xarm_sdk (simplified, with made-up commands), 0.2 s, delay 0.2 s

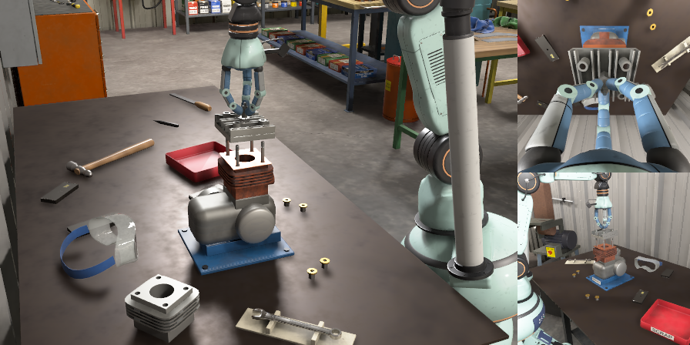R 377 202 326, 0 0 -100, -21 98 0, 6, tips 0 -10 147, 10 7 147, -9 5 146. Base. Camera -63 1305 711, 32 -85 -41, -94 -35 0
arm.set_servo_cartesian([377.5, 202.1, 326.2, 180.0, 0.2, -168.1])
arm.set_gripper_position(35)
arm.move_thumb(0.0, -9.9, 146.8)
arm.move_index(10.1, 6.5, 147.1)
arm.move_middle(-9.4, 5.3, 146.1)
base.move(0.0, 0.0, 0.0)

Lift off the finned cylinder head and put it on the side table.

arm.set_servo_cartesian([385.1, 152.6, 346.5, 180.0, 0.2, -168.1])
arm.set_gripper_position(70)
arm.move_thumb(0.0, 9.5, 135.4)
arm.move_index(-14.3, -9.3, 128.7)
arm.move_middle(11.9, -6.9, 129.9)
base.move(-0.2, 0.1, 0.0)
